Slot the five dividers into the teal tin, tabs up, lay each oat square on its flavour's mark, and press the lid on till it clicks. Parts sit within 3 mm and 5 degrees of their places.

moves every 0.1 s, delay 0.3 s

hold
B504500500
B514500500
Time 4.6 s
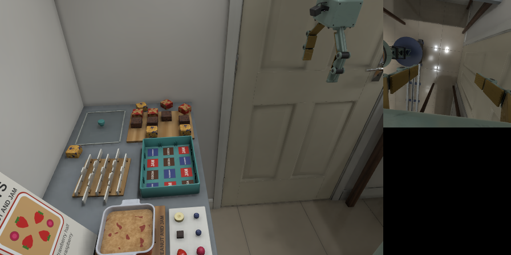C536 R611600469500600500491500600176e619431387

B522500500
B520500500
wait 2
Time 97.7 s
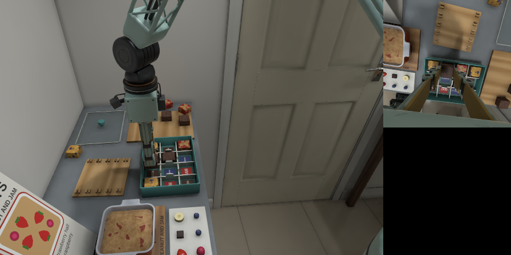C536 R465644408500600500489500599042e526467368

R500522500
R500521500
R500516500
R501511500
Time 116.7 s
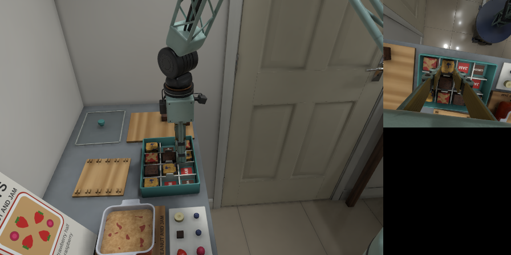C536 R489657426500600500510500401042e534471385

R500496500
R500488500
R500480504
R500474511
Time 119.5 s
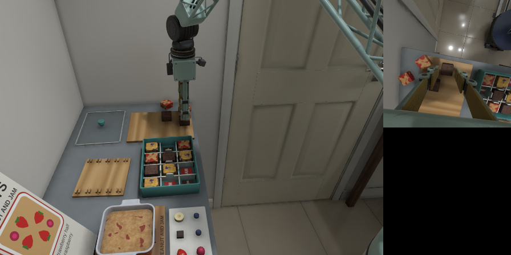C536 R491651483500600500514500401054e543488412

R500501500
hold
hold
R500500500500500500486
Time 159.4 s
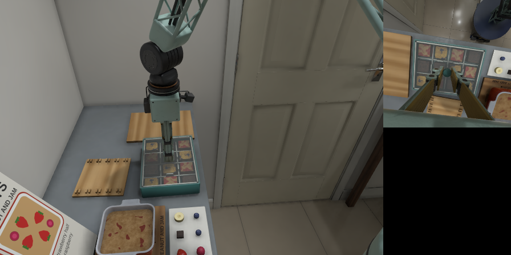C536 R479650417500600500510500401026e531468376

R500508500
R500505500
R500501500
R500499500
R500498500
hold
hold
R500499500500500500524
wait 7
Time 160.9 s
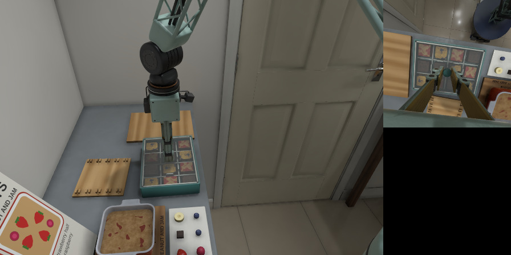C536 R479650417500600500510500401026e531468376

hold
hold
R500496500
R500488500
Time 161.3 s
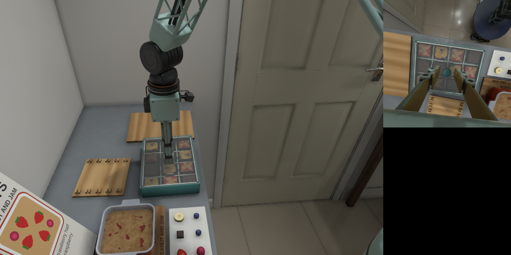C536 R479650417500600500510500401050e531468376

R501474500
R502460499
R507453495
R513452490
R517457487
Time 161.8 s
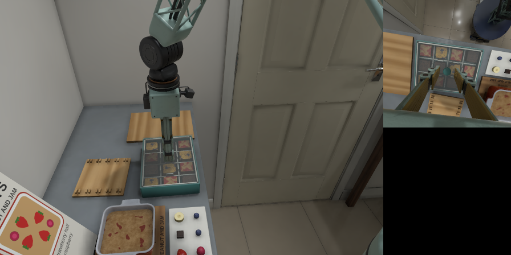C536 R479645418500600500510500401050e534465374

R520464485
R517475488
R512484491
R506492495
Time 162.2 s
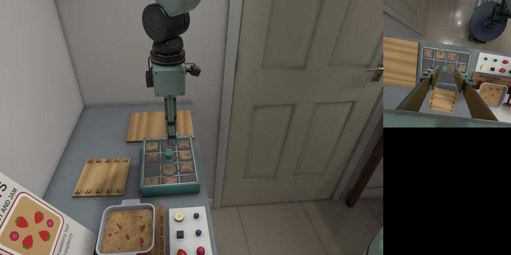C536 R484625414499600501510501401050e546452365

R502497498
hold
hold
hold
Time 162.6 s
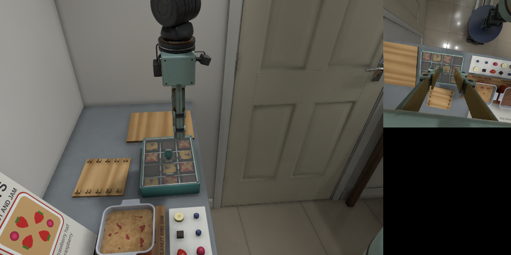C536 R489617410499600501510501401050e553446359

hold
hold
hold
hold
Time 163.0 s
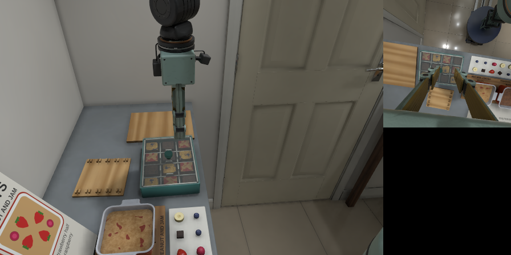C536 R489617410500600500510500401050e552447359

hold
hold
hold
hold
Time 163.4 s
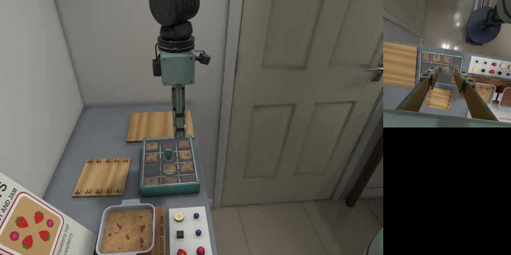C536 R489617410500600500510500401050e552447360

hold
hold
hold
hold
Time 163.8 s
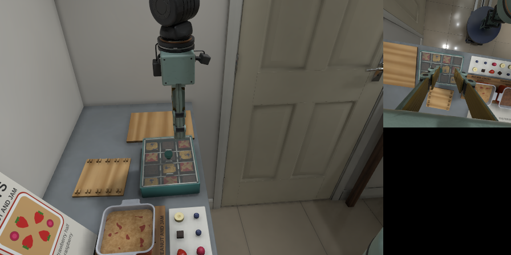C536 R489617410500600500510500401050e552447360

done
